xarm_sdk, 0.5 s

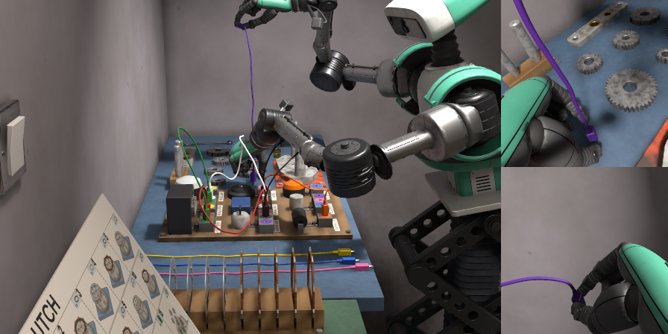R 545 -179 403, 70 -38 -61, 71 41 57, 1, tips 14 35 124, 16 58 124, 7 45 62, -10 43 56, -22 42 51. L 524 -111 27, -15 -35 -92, -88 47 -3, 16, tips 15 -24 125, 15 -68 125, 6 -43 74, -10 -40 66, -21 -39 60. Base. Camera 511 1677 591, 1 -96 -29, -100 0 -2
right.set_servo_cartesian([545.4, -179.4, 402.9, 136.8, 33.8, 92.5])
right.set_gripper_position(7)
right.move_thumb(14.4, 35.5, 123.9)
right.move_index(16.0, 57.6, 124.4)
right.move_middle(6.6, 45.0, 62.3)
right.move_ring(-10.1, 42.7, 56.0)
right.move_little(-21.9, 41.6, 50.8)
left.set_servo_cartesian([524.1, -110.7, 26.9, -178.1, -22.5, -118.6])
left.set_gripper_position(146)
left.move_thumb(14.5, -24.5, 124.7)
left.move_index(15.1, -68.4, 125.4)
left.move_middle(6.4, -43.5, 74.3)
left.move_ring(-9.9, -40.0, 66.1)
left.move_little(-21.4, -38.7, 59.5)
base.move(0.0, 0.0, 0.0)

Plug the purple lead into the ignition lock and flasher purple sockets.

right.set_servo_cartesian([545.5, -179.2, 403.0, 136.8, 33.8, 92.5])
right.set_gripper_position(0)
right.move_thumb(16.8, 47.2, 120.1)
right.move_index(17.2, 47.6, 120.8)
right.move_middle(6.6, 44.2, 63.1)
right.move_ring(-10.6, 42.2, 56.1)
right.move_little(-21.5, 41.7, 50.8)
left.set_servo_cartesian([523.5, -111.3, 26.6, -178.1, -22.6, -118.6])
left.set_gripper_position(61)
left.move_thumb(14.6, -32.0, 124.7)
left.move_index(15.1, -63.1, 125.4)
left.move_middle(6.4, -43.4, 74.4)
left.move_ring(-9.9, -40.1, 66.0)
left.move_little(-21.1, -39.1, 59.3)
base.move(0.1, 0.0, 0.0)
